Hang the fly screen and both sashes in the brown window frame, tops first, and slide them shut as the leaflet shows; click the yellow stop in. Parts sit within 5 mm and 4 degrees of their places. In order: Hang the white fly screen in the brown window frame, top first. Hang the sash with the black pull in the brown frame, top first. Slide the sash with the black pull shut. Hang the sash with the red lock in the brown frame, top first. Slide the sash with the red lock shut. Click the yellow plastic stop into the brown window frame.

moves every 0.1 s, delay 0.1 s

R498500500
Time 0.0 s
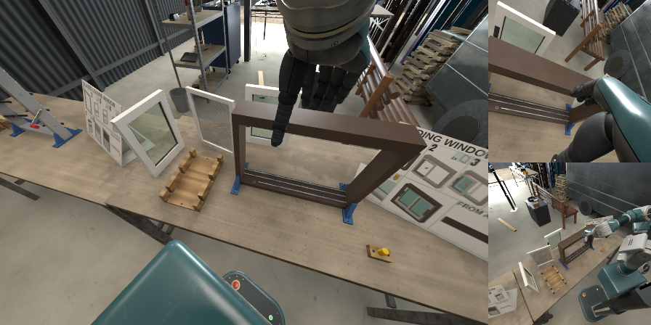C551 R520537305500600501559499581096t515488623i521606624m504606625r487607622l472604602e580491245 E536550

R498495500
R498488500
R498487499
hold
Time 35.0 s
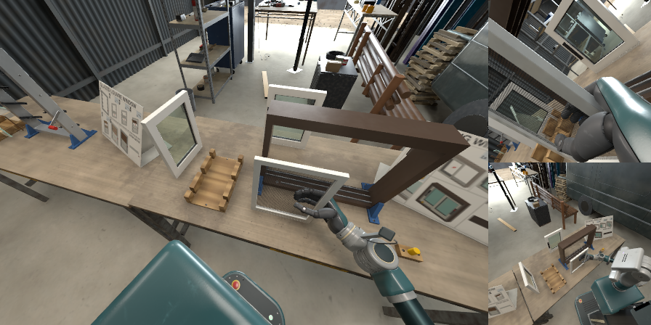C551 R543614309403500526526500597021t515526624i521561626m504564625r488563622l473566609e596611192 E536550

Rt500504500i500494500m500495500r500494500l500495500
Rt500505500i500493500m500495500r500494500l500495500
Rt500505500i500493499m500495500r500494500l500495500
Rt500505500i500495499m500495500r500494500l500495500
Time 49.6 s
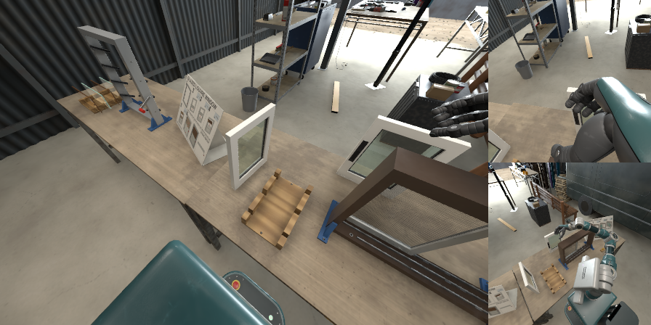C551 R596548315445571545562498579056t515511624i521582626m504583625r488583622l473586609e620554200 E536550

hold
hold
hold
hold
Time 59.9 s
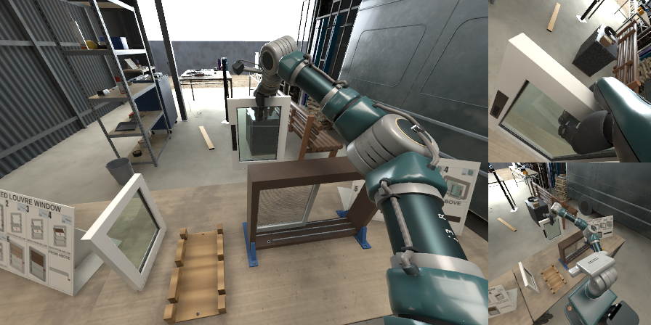C535 R514553398500600499485501599000t516539623i522552626m505551624r488550620l473548608e565538314 E492535

hold
hold
hold
R499497497
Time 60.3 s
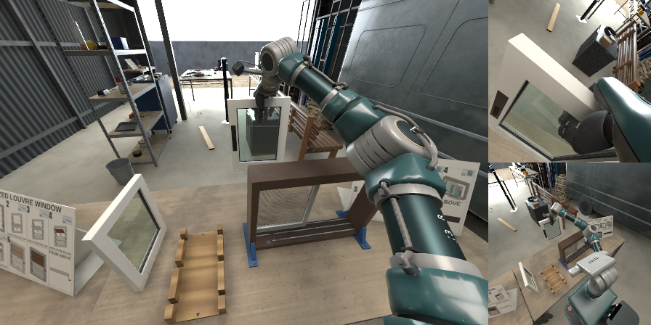C535 R514553398500600500485500599000t516539623i522552626m505551624r488550620l473548608e565538314 E492535

hold
hold
R499496498
hold
hold
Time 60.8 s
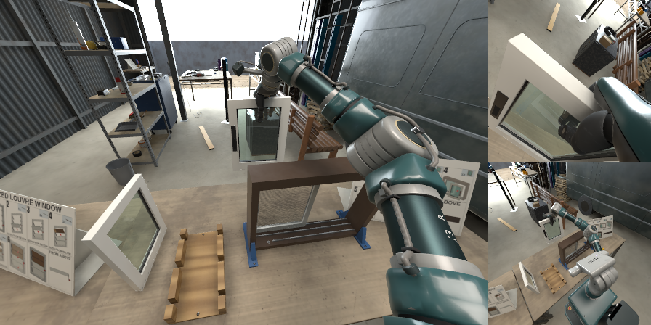C535 R514553398500600499485501599000t516539623i522552626m505551624r488550620l473548608e566538314 E492535

B500497498
B498491490
B496480479
B494470468
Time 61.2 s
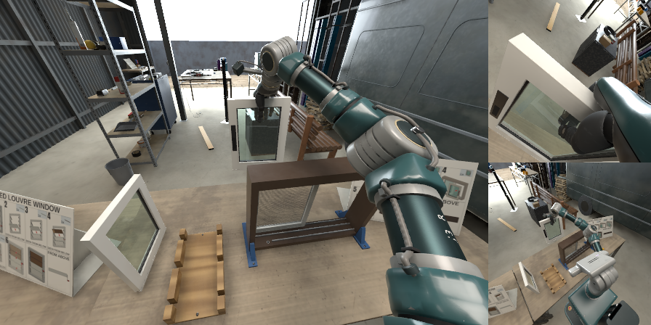C535 R514553398500600499485501599000t516539623i522552626m505551624r488550620l473548608e567538314 E492535

B492460459
B490454452
B489450447
B488449446
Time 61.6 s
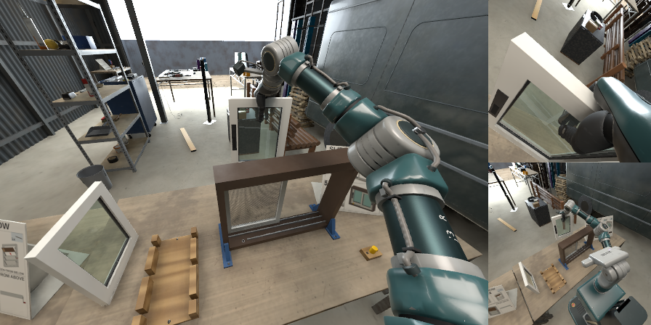C535 R515553398500600499485501599000t516539623i522552626m505551624r488550620l473548608e571538312 E492535

B488449447
B489453451
B491458456
B493466464
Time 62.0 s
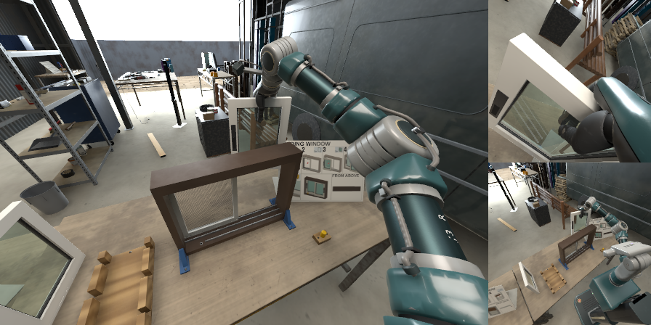C535 R514553398500600500485500599000t516539623i522551626m505551624r488550620l473548608e565538314 E492535

B495475474
B497486485
R497497498t502536479m500491494l501500500
hold
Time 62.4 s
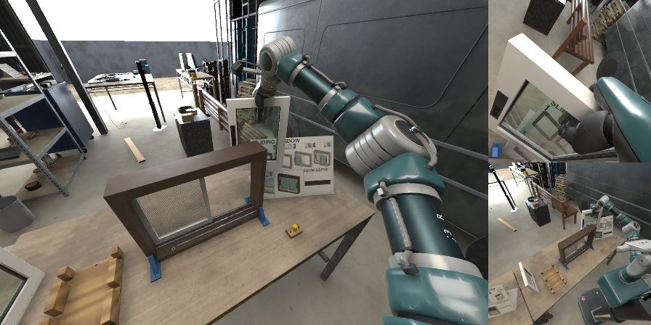C535 R513553398500600499485500599000t516539623i522551626m505551624r488550620l473548608e564538314 E492535

hold
hold
hold
hold
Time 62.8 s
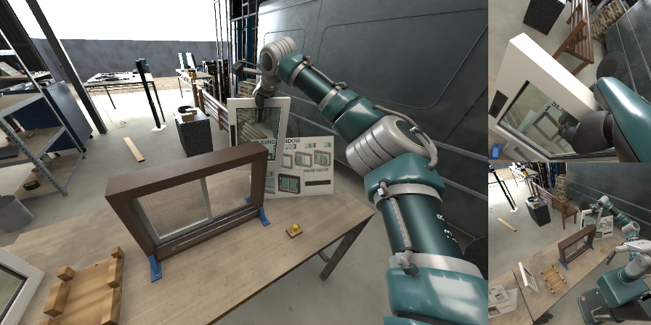C535 R514553398500600499485501599000t516538623i522551626m505551624r488550620l473549609e566538314 E492535

hold
hold
hold
hold
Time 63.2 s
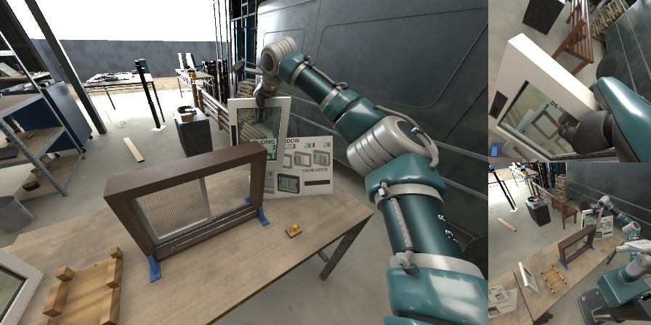C535 R514553398500600499485501599000t516538623i522551626m505551624r488550620l473549609e566538314 E492535

R517498499500499500500
R535500499500498501500
R550501499500497502500
R552502498500496502500
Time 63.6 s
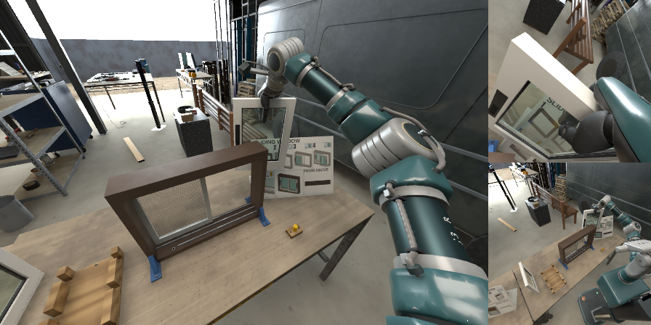C535 R523554398499600499483500599000t516538623i522551626m506551624r488550621l473549609e574541312 E492535

R551502495500496501500
R549503491500495501500t502536480l499500500e531509484
R548504485500495502500e534510481
R546506478500494502500e535513479
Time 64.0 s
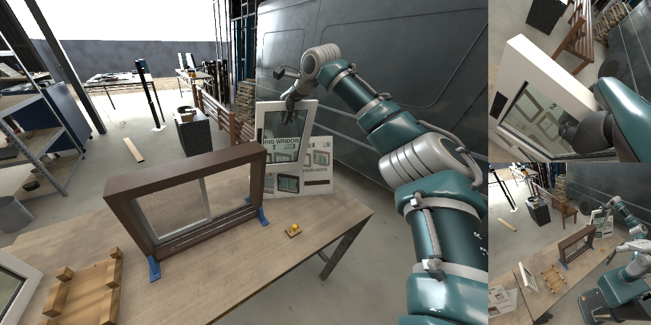C535 R543557397497600499477500597000t516538623i522551626m505551624r488550620l473549609e587545305 E492535

R536510468500493502500e537516475
R523513460499492502500e538516469
R505513454500493502500
R491513452500493501500
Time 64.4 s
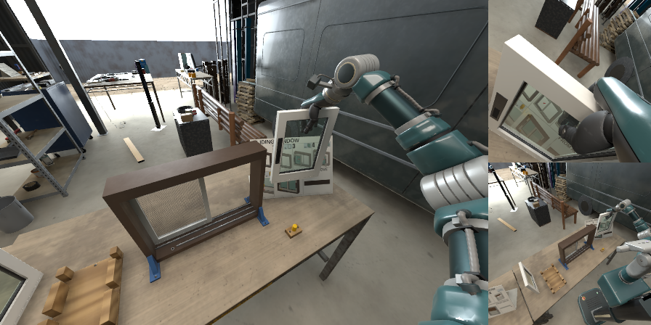C535 R556561386495600499469499595000t516538623i522551626m505551624r488550620l472549609e598550297 E492535

R479514453500494501500l501499500
R473513455499495501500
R469512458499496500500
R466512460500496500500
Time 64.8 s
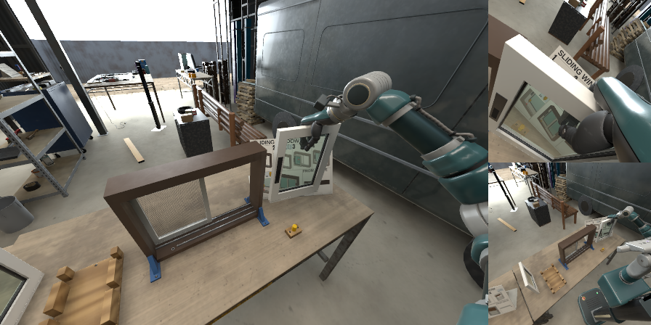C535 R550568368493600500462498592000t516538623i522551626m505551624r488550620l472549609e608555286 E492535

R463511462500496500500
R462512463500496500500
R460511465500497500500
R460512466500497500500e497499504
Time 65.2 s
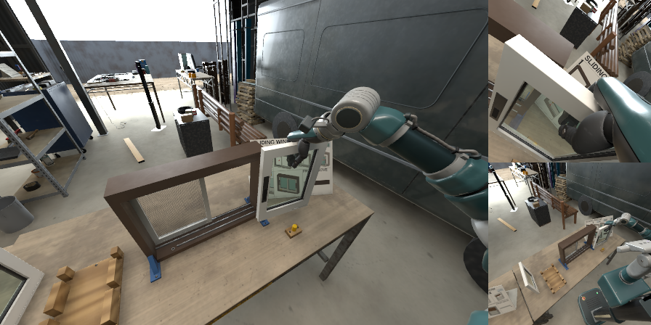C535 R535575352494600500456497590000t516538623i522551626m505551624r488550620l473549609e610558284 E492535

R459512467500497500500
R459511468500497500500
R458511469500497500500
R457513470500497500500
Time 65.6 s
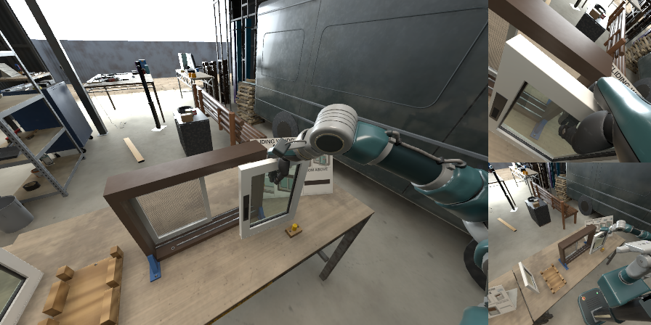C535 R521579341494600500453497588000t516538623i522551626m505551624r488550620l473549609e608556287 E492535

R456513471500497499500m499492496l501498499
R456513472
R456513473500498499500
R456514474501497499500
